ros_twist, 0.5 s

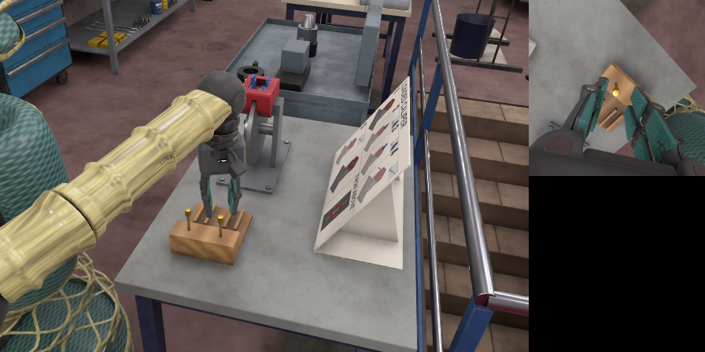R 623 -93 151, -1 1 -100, -93 -37 0, 35. Camera 812 -830 753, -11 81 -58, 98 17 5

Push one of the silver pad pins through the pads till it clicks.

twist: {linear: {x: 0.001, y: 0.006, z: -0.043}, angular: {x: 0.02, y: 0.01, z: 0.00}}
gripper: {position: 0.021}
